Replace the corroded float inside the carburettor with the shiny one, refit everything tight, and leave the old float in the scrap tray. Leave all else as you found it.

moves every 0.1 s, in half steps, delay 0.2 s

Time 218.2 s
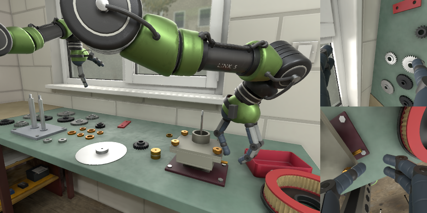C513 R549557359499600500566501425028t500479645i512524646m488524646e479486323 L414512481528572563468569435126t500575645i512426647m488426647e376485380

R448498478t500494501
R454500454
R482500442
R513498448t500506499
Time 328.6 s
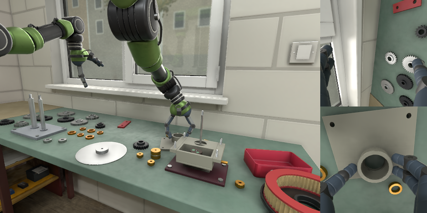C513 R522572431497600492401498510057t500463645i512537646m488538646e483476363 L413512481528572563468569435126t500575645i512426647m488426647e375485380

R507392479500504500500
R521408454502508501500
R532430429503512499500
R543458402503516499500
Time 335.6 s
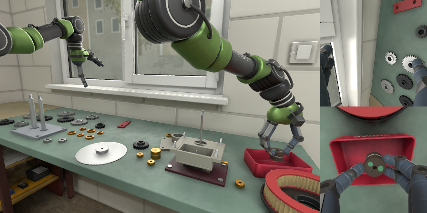C513 R592565376500600500401500510028t500477645i512523647m488523646e503479339 L413511481528572563468569435126t500575645i512426647m488426647e375485380

R498542499
R498522499
hold
hold
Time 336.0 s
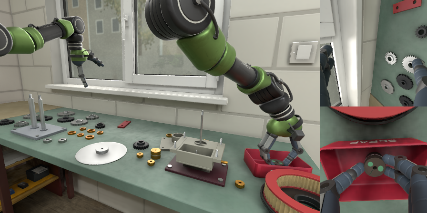C513 R592574375500600500401500510028t500477645i512523647m488523646e508476341 L413511481528572563468569435126t500575645i512426647m488426647e375485380

hold
hold
R498498499t500508498i500492498m500492498
Rt500504499i500496499m500496499
R498500499t500501500i500500501m500500501
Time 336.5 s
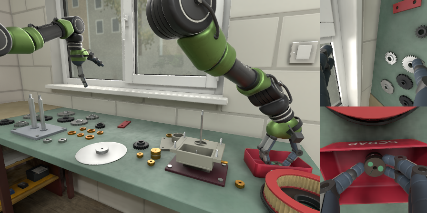C513 R592574375500600500401500510028t500477645i512523647m488523646e508476341 L413511481528572563468569435126t500575645i512426647m488426647e375485380

Rt500499500i500502500m500502500
Rt500498500i500503500m500503500
Rt500496499i500504499m500504499
R498496499t500491500i500508500m500508500
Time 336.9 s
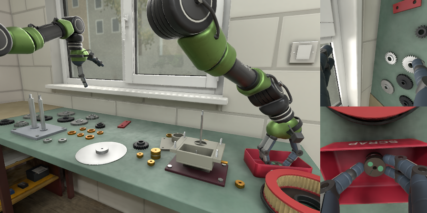C513 R592575375500600500401500510031t500476646i512524647m488525647e508476341 L413511481528572563468569435126t500575645i512426647m488426647e375485380

R498488499t500491500i500508500
R496474498t500494500m500505500
R496448498i500503500
R496414498
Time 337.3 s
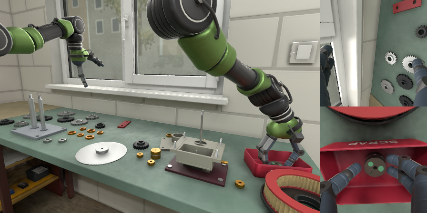C513 R592574375500600500401500510047t500468645i512531647m488532647e507477341 L413511481528572563468569435126t500575645i512426647m488426647e375485380

R489394503500498500500
R477390512
R454406529500496500500
R426430551500496500500
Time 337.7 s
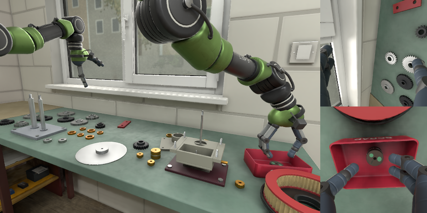C513 R592563375501600500401500510049t500466645i512533647m488533647e502479338 L413511481528572563468569435126t500575645i512426647m488426647e375485380

R402456569499494502500
R388478580499494502500
R379490582499492502500
R376496580500492500500
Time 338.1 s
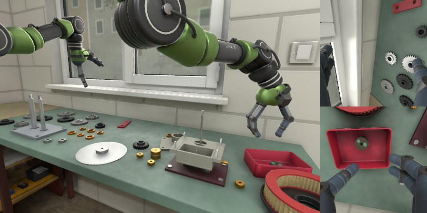C513 R582550382501600500400501508049t500466645i512533647m488533647e493482336 L413511481528572563468569435126t500575645i512426647m488426647e375485380

R372498571500492500500
R367500559502494501500
R360500546502494501500
R356500533502492501500
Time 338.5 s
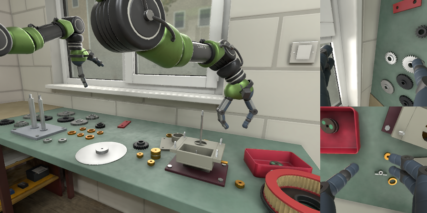C513 R559549397501600500400501503049t500466645i512533647m488533647e482485334 L413511481528572563468569435126t500575645i512426647m488426647e375485380

R353500517501492503500
R354500504499492502500
R354500492499492502500
R353502485
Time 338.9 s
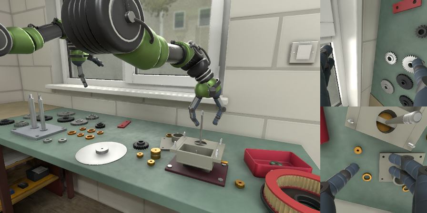C513 R539549402501600500400501500049t500466645i512533647m488533647e476486328 L413511481528572563468569435126t500575645i512426647m488426647e375485380

R359514479502494501500
R367534479501494503500
R387560481501494503500
R415584485
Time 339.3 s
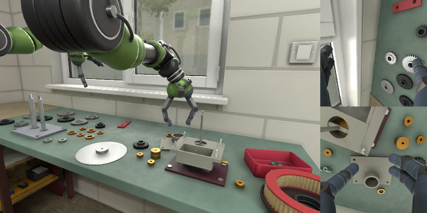C513 R512550400501600500400501495049t500466645i512533647m488533647e470486315 L413511481528572563468569435126t500575645i512426647m488426647e375485380

R446590491
R472578493
R488552498502498501500
R495526497
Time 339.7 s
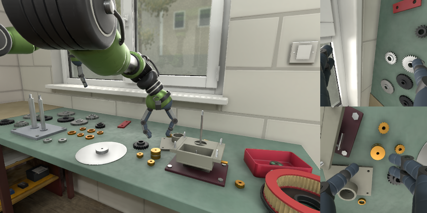C513 R498563398501600500400501493049t500466645i512533647m488533647e470486314 L413511481528572563468569435126t500575645i512426647m488426647e376485380

hold
R499502497500500500500
hold
hold
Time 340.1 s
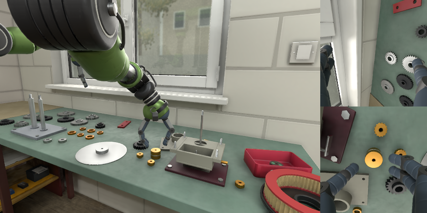C513 R497568398500600500400500492049t500466645i512533647m488533647e470486314 L413511481528572563468569435126t500575645i512426647m488426647e375485380

R502512501
R501526503
R502536501
R500538500
